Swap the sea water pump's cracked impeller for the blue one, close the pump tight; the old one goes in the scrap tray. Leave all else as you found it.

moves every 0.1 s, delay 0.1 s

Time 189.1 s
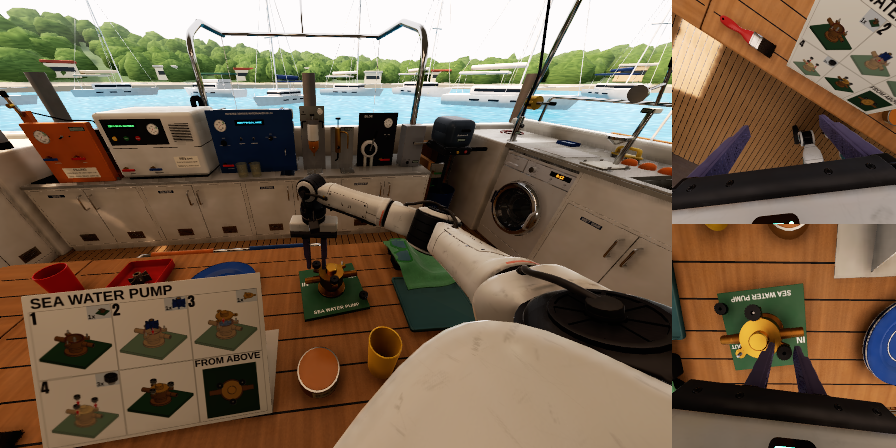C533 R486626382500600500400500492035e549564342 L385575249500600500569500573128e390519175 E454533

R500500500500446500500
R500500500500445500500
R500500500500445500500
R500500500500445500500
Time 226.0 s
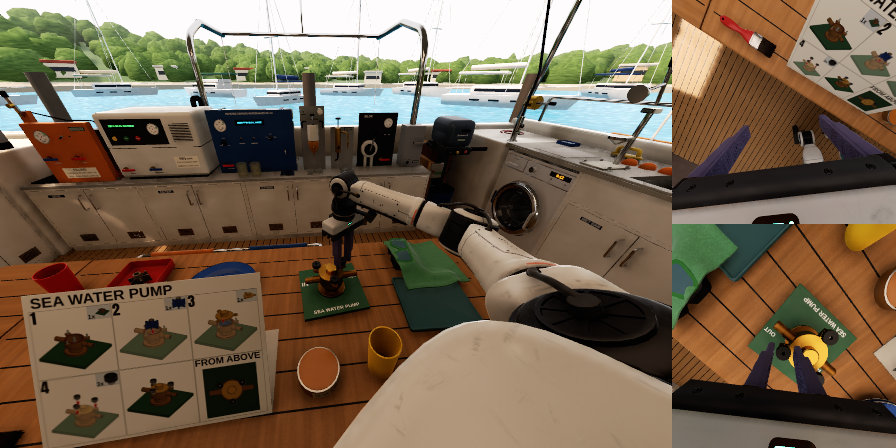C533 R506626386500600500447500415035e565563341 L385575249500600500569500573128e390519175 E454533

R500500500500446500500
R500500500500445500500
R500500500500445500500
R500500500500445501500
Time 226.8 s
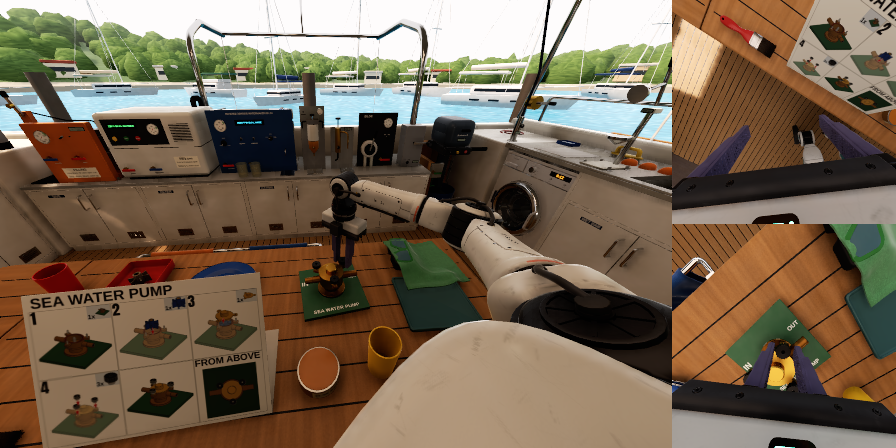C533 R506626386500600500585500447035e566561341 L385575249500600500569500573128e390519175 E454533

R500500500500445500500
R500500500500449500500
R500500500500468500500
hold
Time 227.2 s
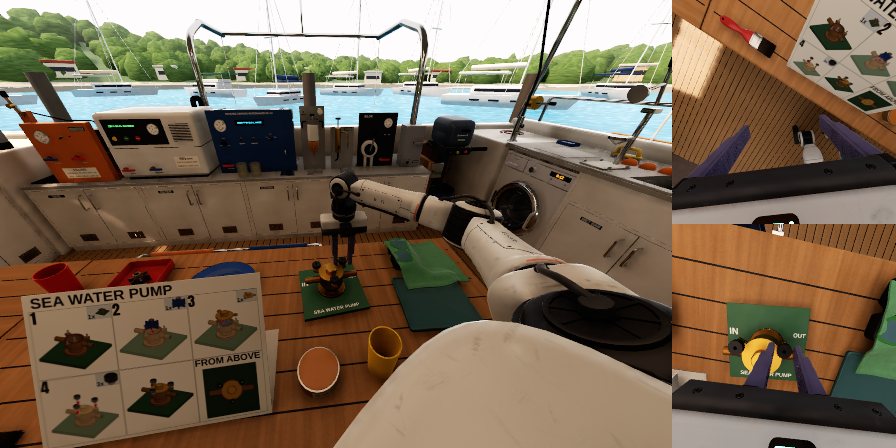C533 R506626386500600500597500524035e566560341 L385575249500600500569500573128e390519175 E454533

hold
R500500499500500500465
R500500500
hold
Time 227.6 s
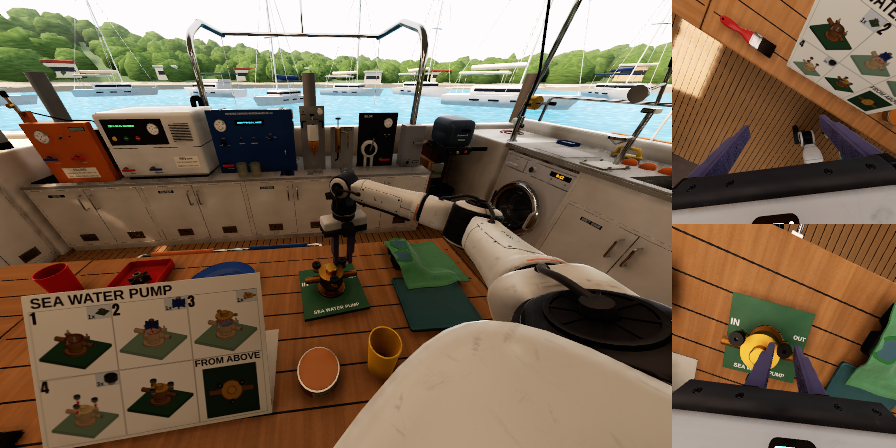C533 R506626386500600500594500534035e566560341 L385575249500600500569500573128e390519175 E454533

hold
hold
hold
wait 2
R500500500500524500500
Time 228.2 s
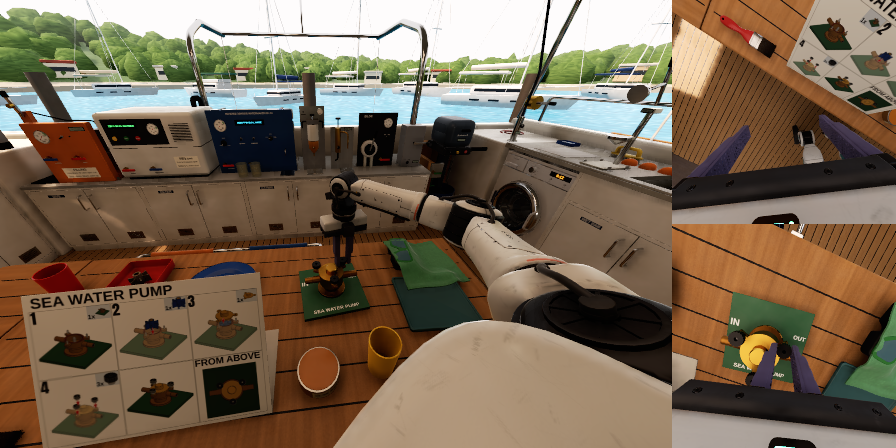C533 R506626386500600500594500534025e566560341 L385575249500600500569500573128e390519175 E454533

R500500500500547500500
R500500500500554500500
R500500500500554500500
R501500500500555500500
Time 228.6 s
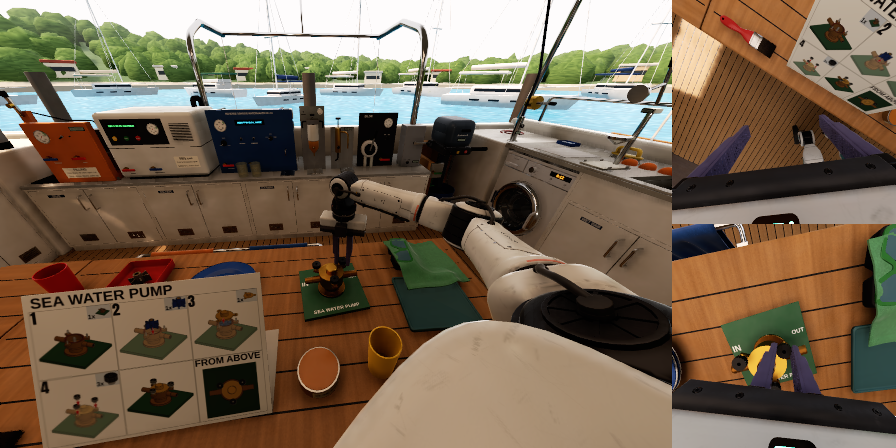C533 R506626386500600500595500469025e566560341 L385575249500600500569500573128e390519175 E454533

R502500500500555500500
R502500500499555500500
R502500499499555500500
R502500499499555499500e498506499
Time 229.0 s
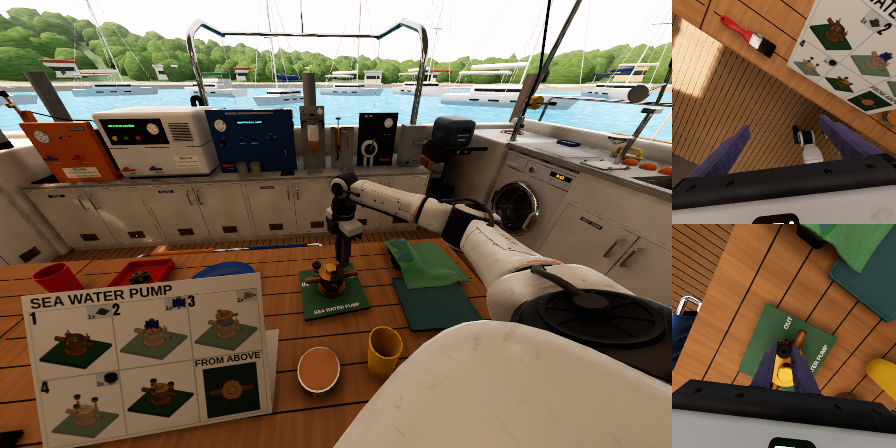C533 R506626386499600500541500409025e566561341 L385575249500600500569500573128e390519175 E454533

R503500499499555499500
R503500498499555499500
R503500498499555499500
R503500498499555499500
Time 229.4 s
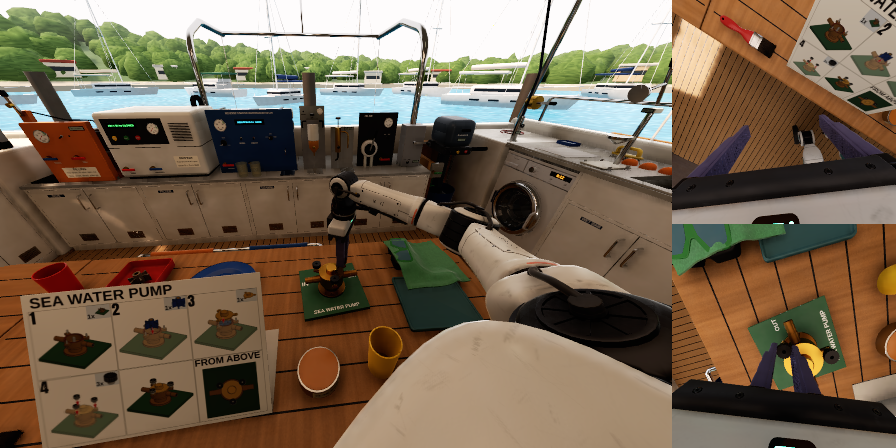C533 R506626387499600501460500409025e566563340 L385575249500600500569500573128e390519175 E454533

R502500497499555500500
R502500497499555500500
R501500497498554500500
R501500496498554500500
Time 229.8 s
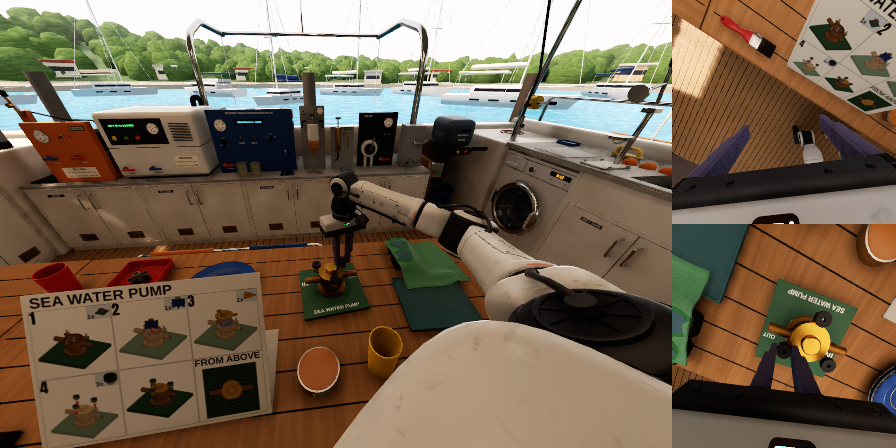C533 R506626387500600501405500469025e565565340 L385575249500600500569500573128e390519175 E454533

R501500496499555500500
R500500496499555500500
R500500496499555500500
R500500496499554501500
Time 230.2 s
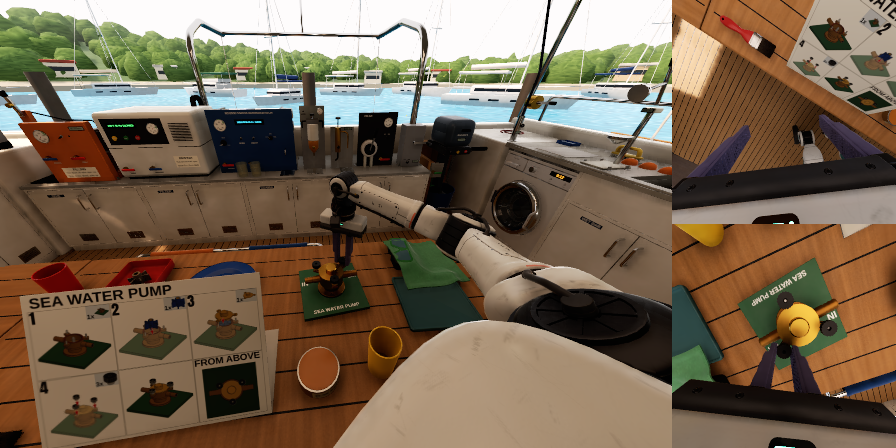C533 R506626387500600501413500550025e564566340 L385575249500600500569500573128e390519175 E454533

R499500497499554501500e497508498
R499500497499555500500
R499500497499551500510
R499500497499531501509
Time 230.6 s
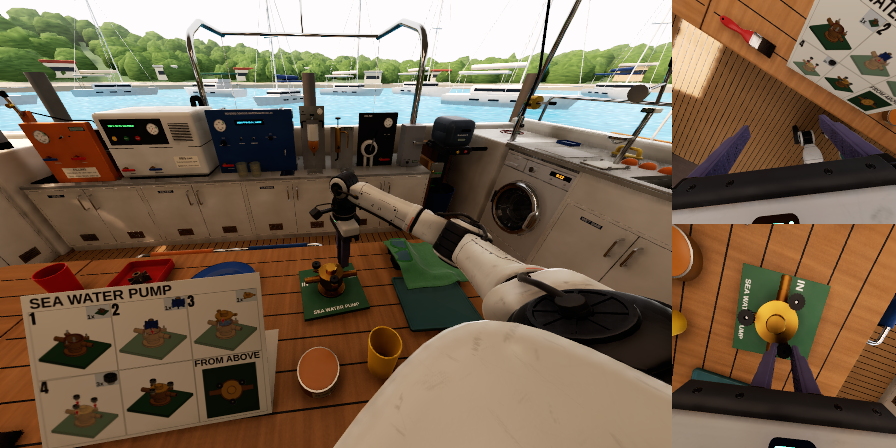C533 R506626387500600500478500598025e563569339 L385575249500600500569500573128e390519175 E454533

R499500498499510501500
R498500498499501500500
hold
hold
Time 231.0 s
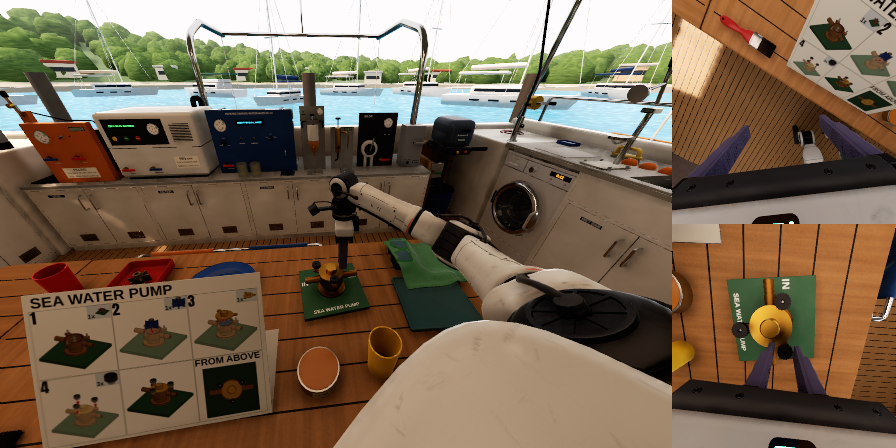C533 R506626386500600500496500600034e563570339 L385575249500600500569500573128e390519175 E454533

R501500500500496500500
R500500500500477500500
R500500500500456501500
R500500500500447501500
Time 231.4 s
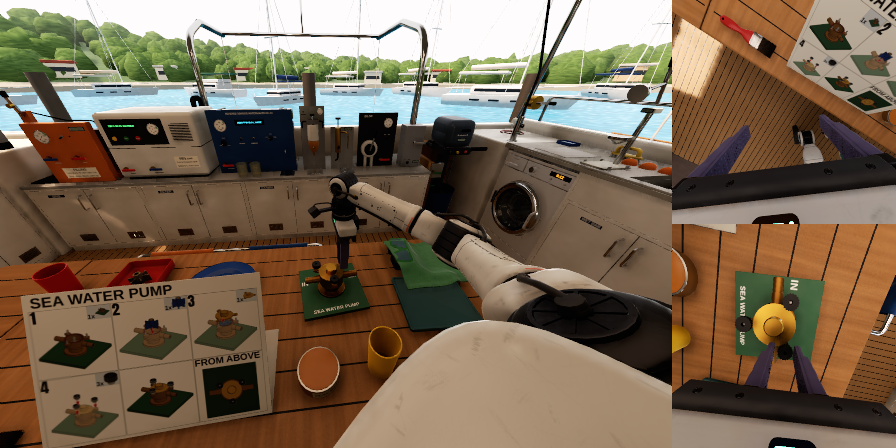C533 R506626386500600500472500596034e563570339 L385575249500600500569500573128e390519175 E454533

R500500500500445500500
R500500500500445500500
R500500500500445500500
R500500500500445501500
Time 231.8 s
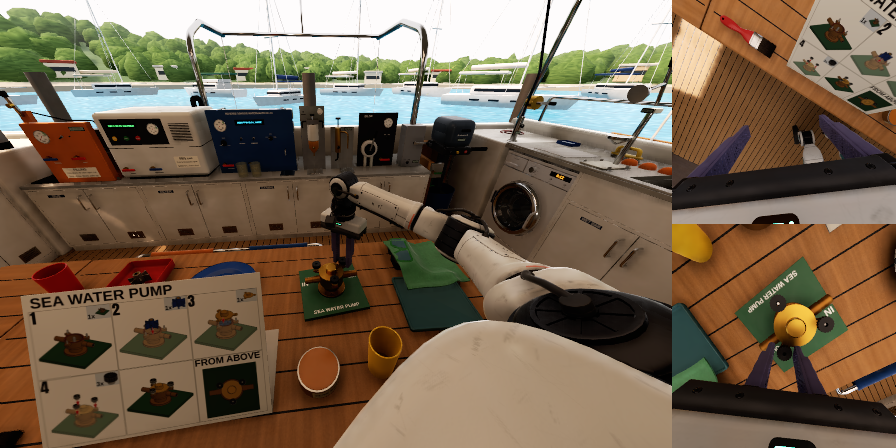C533 R506626386500600499410500544034e564567340 L385575249500600500569500573128e390519175 E454533

R500499500500446501500
R500500500501446500500
R500500500501445500500
R500500500500445500500
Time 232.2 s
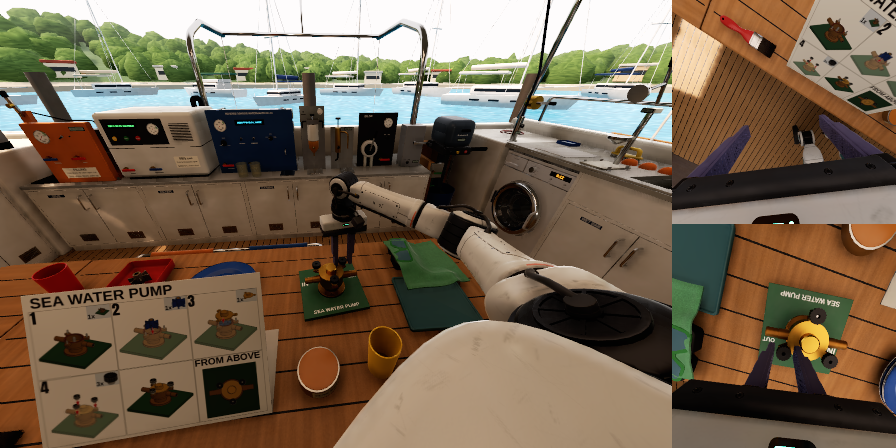C533 R506626386500600500412500453034e565565340 L385575249500600500569500573128e390519175 E454533

R500500500499445500500
R500500500500445500500
R500500500500446501500
R500500500500446500500
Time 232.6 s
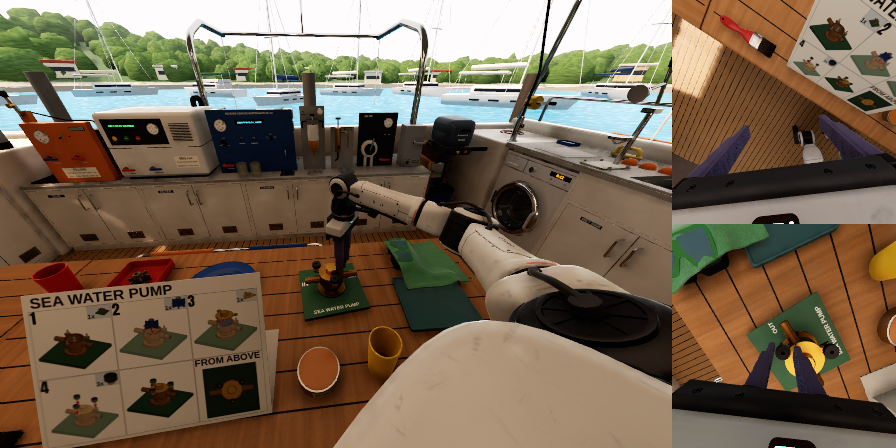C533 R506626386500600500466500406034e566563340 L385575249500600500569500573128e390519175 E454533

R500500501500445500500
R500500500500445500500
R500499500500445500500
R500500500500445500500
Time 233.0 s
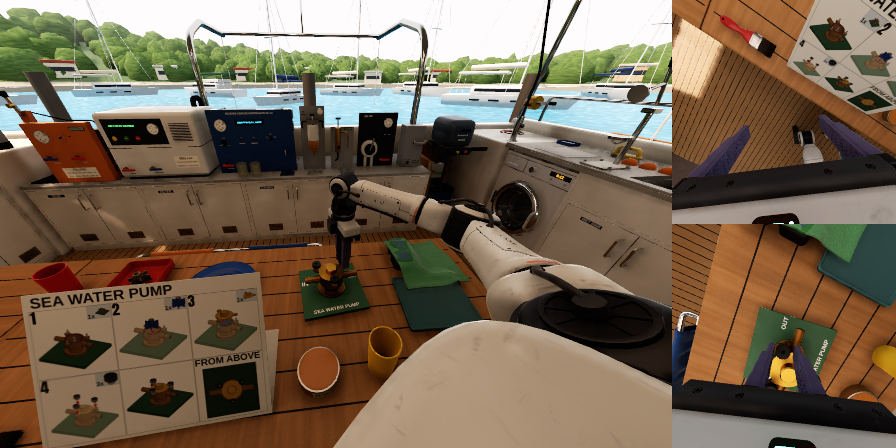C533 R506626386500600500546500411034e566562341 L385575249500600500569500573128e390519175 E454533

R500500500500446500500
R500500500500446500500
R500500500500445500500
R500500500500445500500
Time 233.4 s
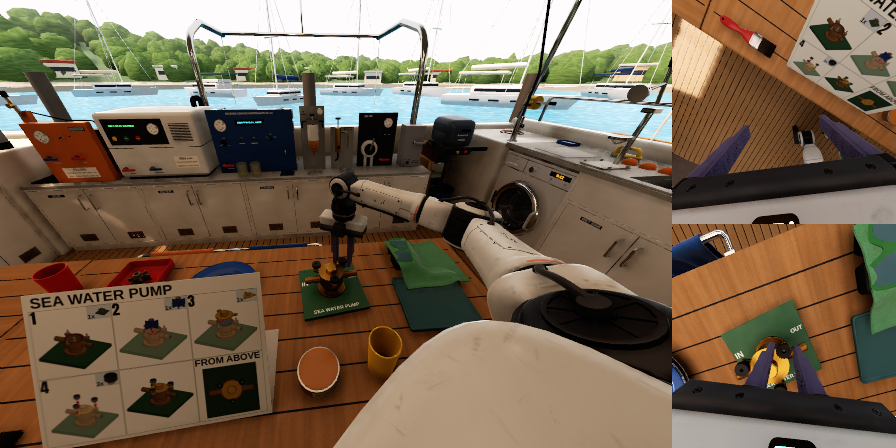C533 R506626386500600500597500475034e566561341 L385575249500600500569500573128e390519175 E454533

R500500500500449500500
R500500500500468500500
hold
hold
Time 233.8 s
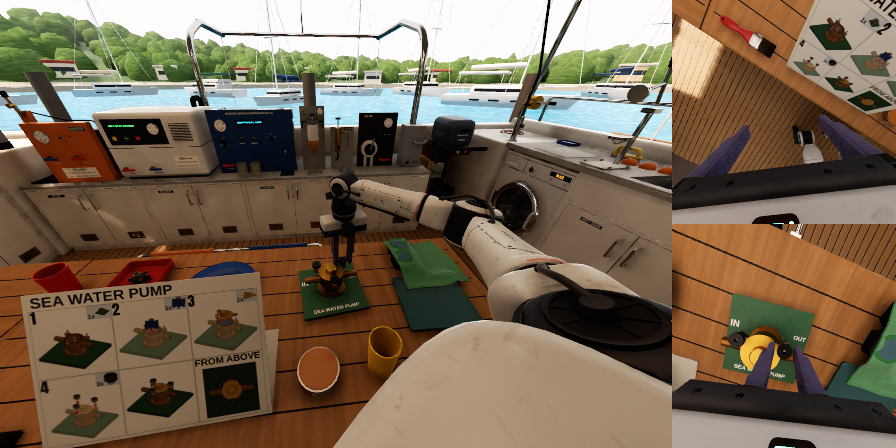C533 R506626386500600500594500534034e567560341 L385575249500600500569500573128e390519175 E454533

R500500500500500500466
R500500500
hold
hold
hold
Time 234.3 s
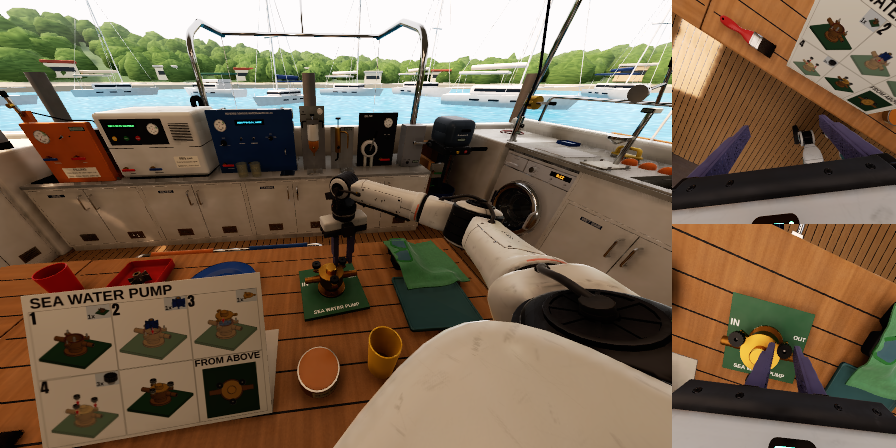C533 R506626386500600500594500534027e567560341 L385575249500600500569500573128e390519175 E454533

hold
R500500500499504500500
R500500500499523500500
R500500500500544500500
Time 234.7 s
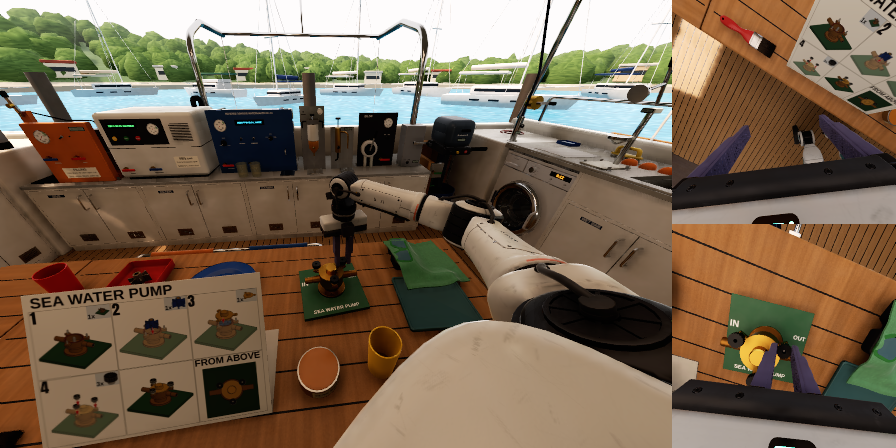C533 R506626386500600500596500527025e566560341 L385575249500600500569500573128e390519175 E454533

R500500500500553500500
R500500500500555500500
R501500500500555500500
R501500500500555500500
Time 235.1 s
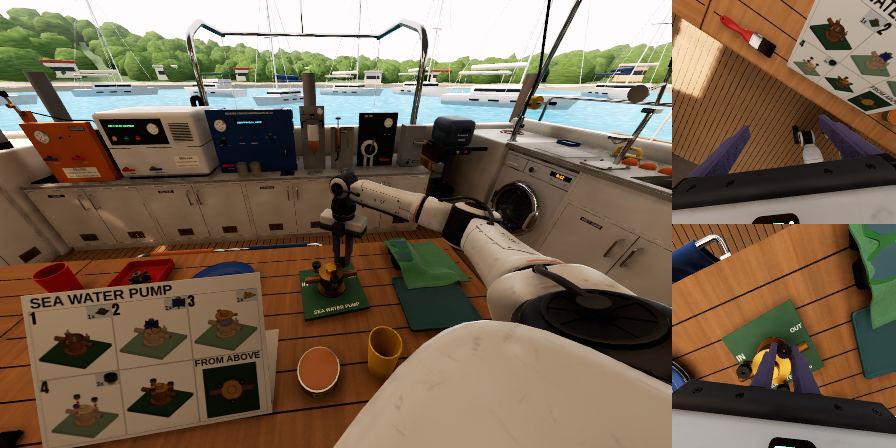C533 R506626386500600500587500450025e566561341 L385575249500600500569500573128e390519175 E454533

R502500499500555500500
R502500499500555500500
R502500499499555500500
R502500499499555500500
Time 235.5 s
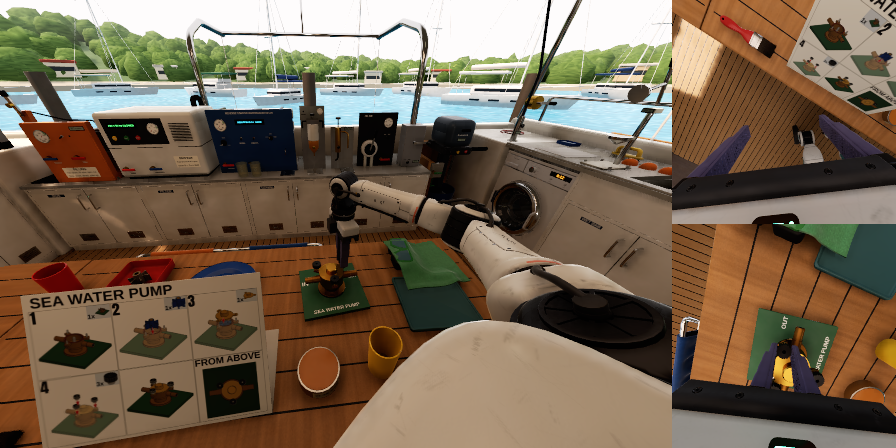C533 R506626386499600500521500402025e566562341 L385575249500600500569500573128e390519175 E454533

R502500498499555499500
R503500498499555499500
R502500498499554499500e498507498
R502500497499554499500
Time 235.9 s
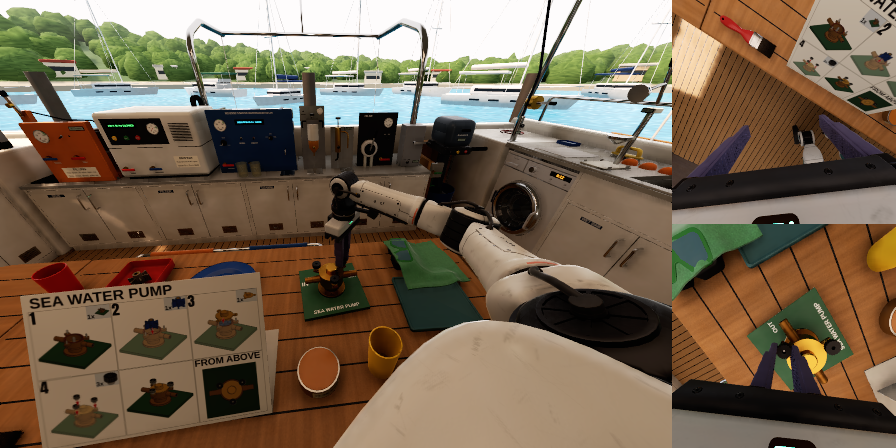C533 R506626387499600501441500419025e566563340 L385575249500600500569500573128e390519175 E454533

R501500497499555499500
R501500497499555500500
R501500497499555500500
R501500497498555500500
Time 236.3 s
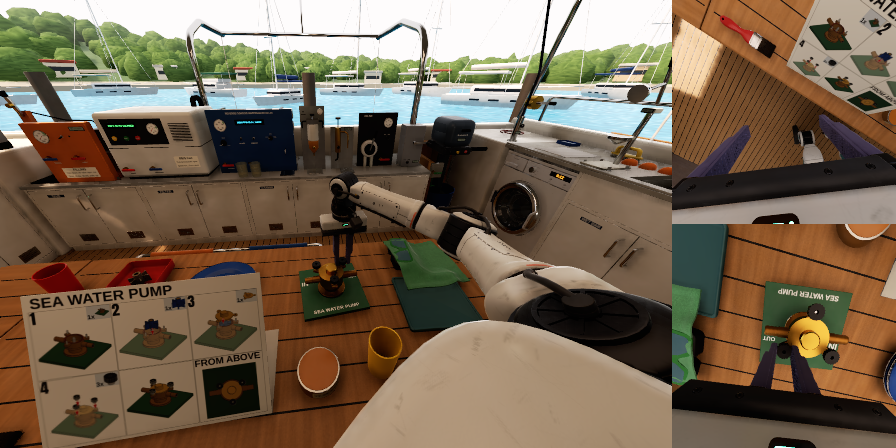C533 R506626387500600501401500489025e565566340 L385575249500600500569500573128e390519175 E454533

R500500496498554500500
R500500497499554500500
R500500497499555500500
R500500497499555500500
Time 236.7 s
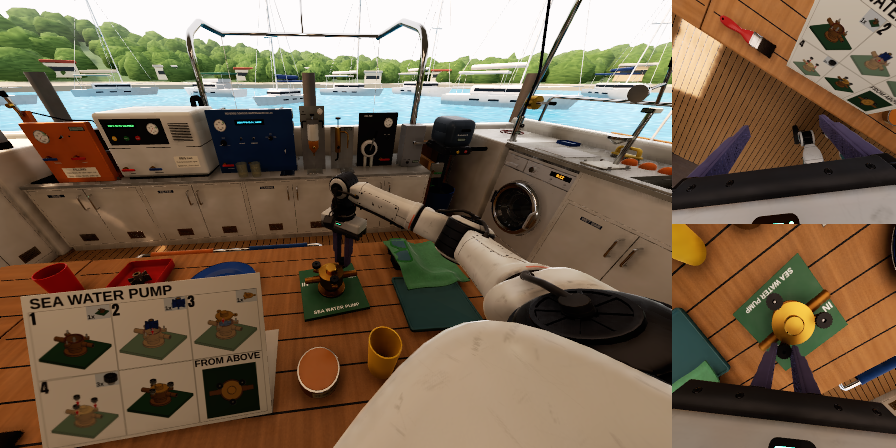C533 R506626387500600500425500566025e564567339 L385575249500600500569500573128e390519175 E454533

R500500498499555500500
R500500498499552500500
R501500499500534500500
R502500498500513500500
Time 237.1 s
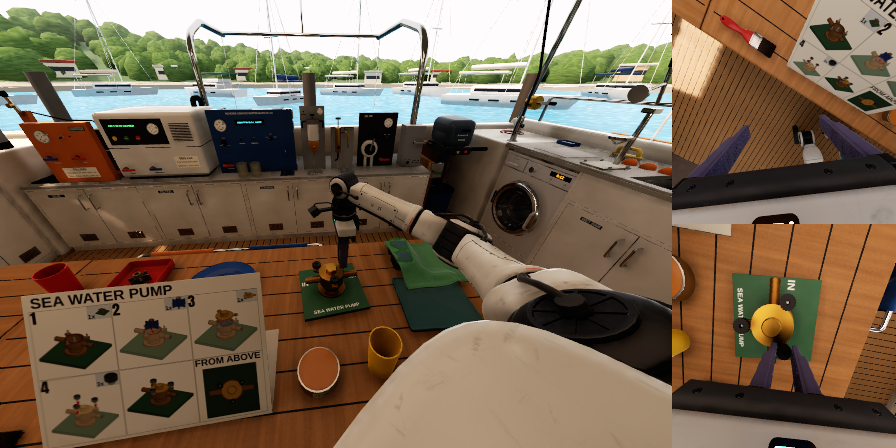C533 R506626386500600500491500600026e563569339 L385575249500600500569500573128e390519175 E454533

hold
R501500498
R501500498499500499510
hold
hold
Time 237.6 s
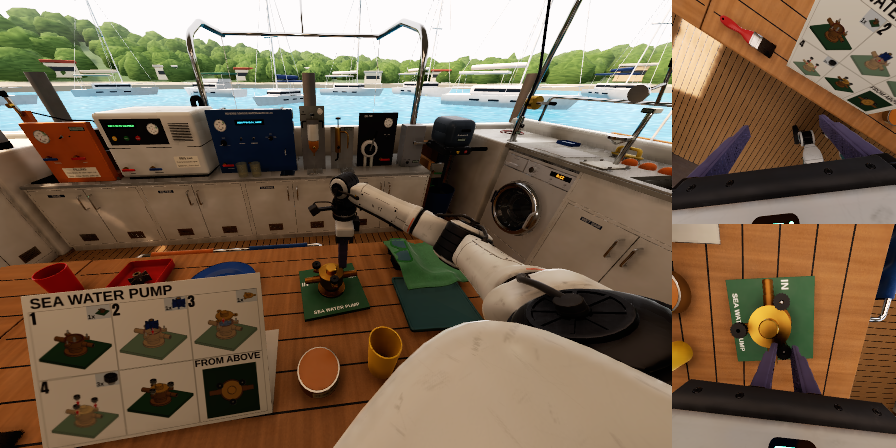C533 R506626386499600500496500600025e564570339 L385575249500600500569500573128e390519175 E454533

hold
hold
hold
R499499500
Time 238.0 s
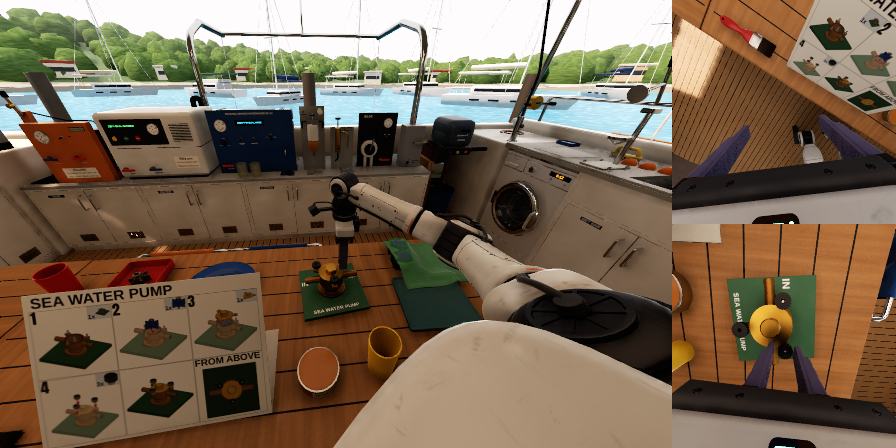C533 R506626386500600500496500600035e564570339 L385575249500600500569500573128e390519175 E454533

R499492500
R500482499500498500500
R501471497500487500500
R503464492500475500540
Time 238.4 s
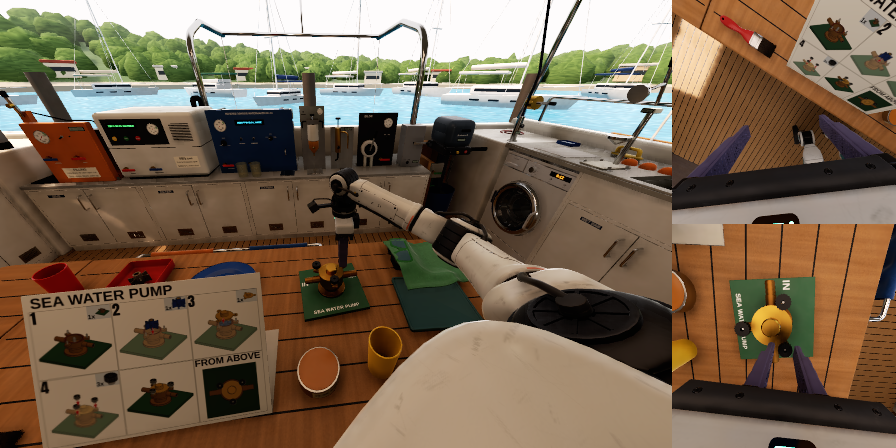C533 R506622386500600500495500600035e563568339 L385575249500600500569500573128e390519175 E454533

R508467478500465500540e522478501
R512475464500458500540e533479496
R514483460499459500540e532483493
R513489462499464500540e527487492
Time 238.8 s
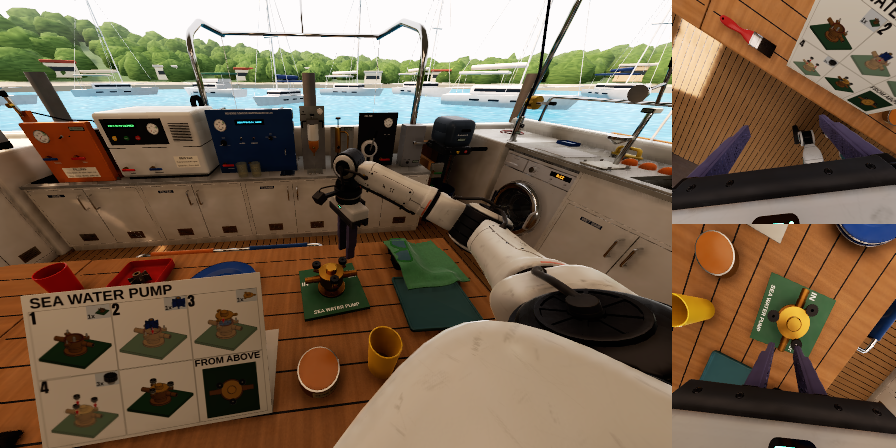C533 R509608377500600501447499585035e572560339 L385575249500600500569500573128e390519175 E454533

R510494472499477500540e520491493
R507496481499490500540
R503498489499497500538
R502499494
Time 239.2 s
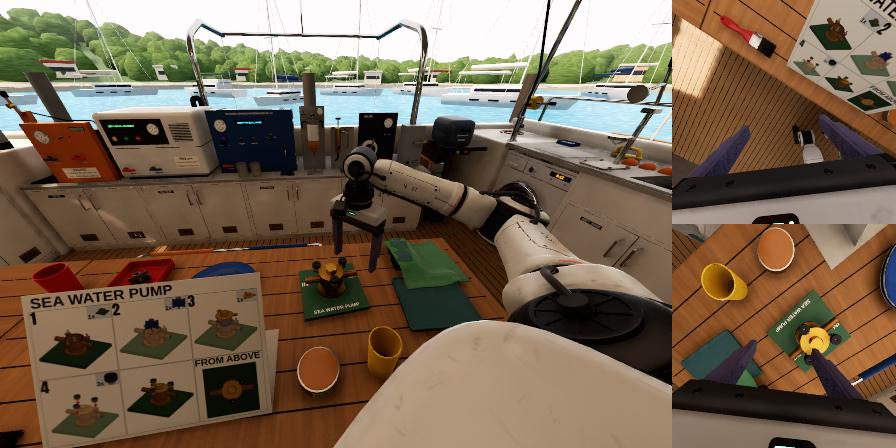C533 R514604364500600501420499560121e582555336 L385575249500600500569500573128e390519175 E454533

hold
R500500499
hold
hold
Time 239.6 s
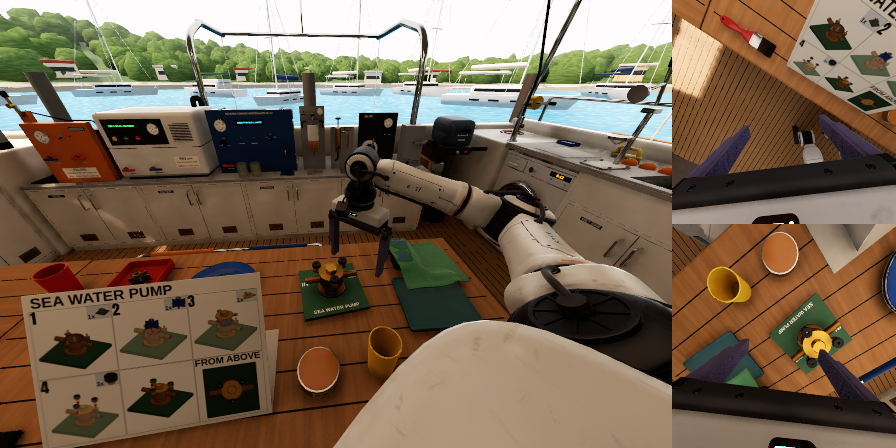C533 R514604363500600500420500560128e582555336 L385575249500600500569500573128e390519175 E454533

hold
hold
hold
hold
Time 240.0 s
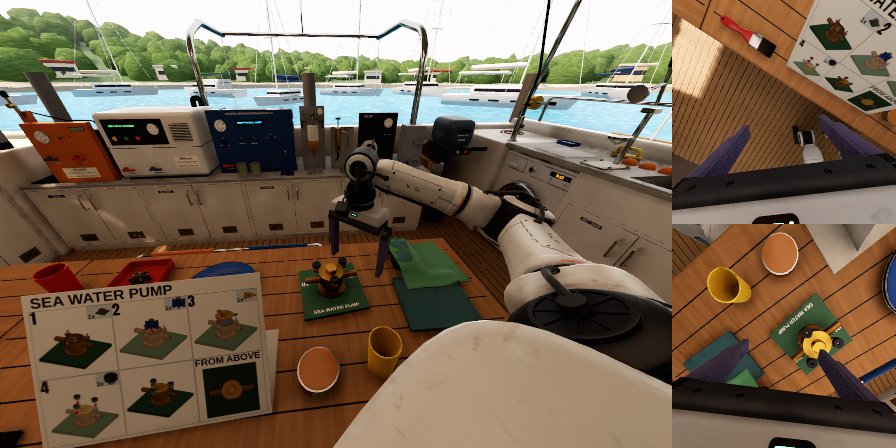C533 R514604363500600500420500560128e582555336 L385575249500600500569500573128e390519175 E454533

hold
hold
hold
hold
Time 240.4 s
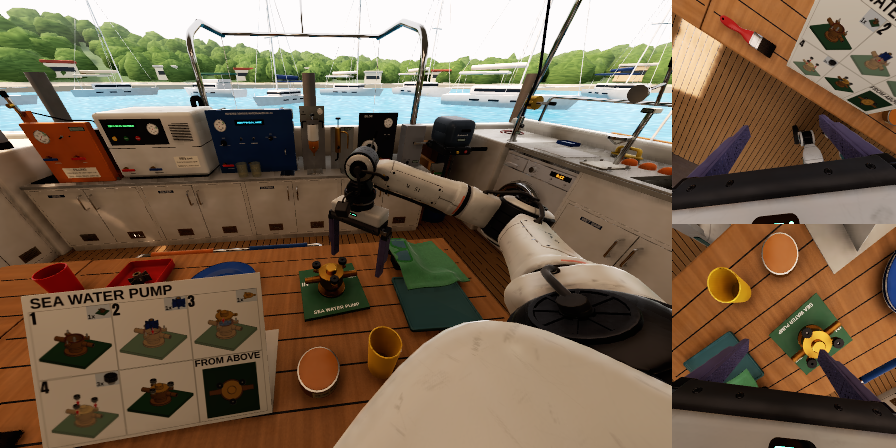C533 R514604363500600500420500560128e582555336 L385575249500600500569500573128e390519175 E454533

done
